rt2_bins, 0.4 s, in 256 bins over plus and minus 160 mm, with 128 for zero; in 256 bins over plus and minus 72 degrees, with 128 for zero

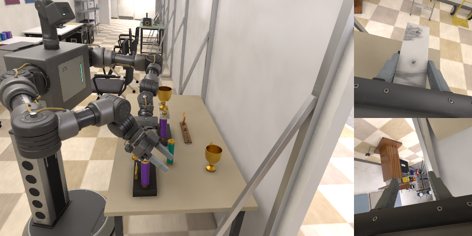R 638 -335 264, 82 -10 -57, 13 99 0, 60. L 511 -140 202, 19 -76 -62, -97 -25 0, 56. Base. Camera 720 -1021 786, -8 89 -45, 99 12 7

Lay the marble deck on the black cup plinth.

0 128 128 128 128 128 128 117 128 128 120 128 128 128 149 128 128 128
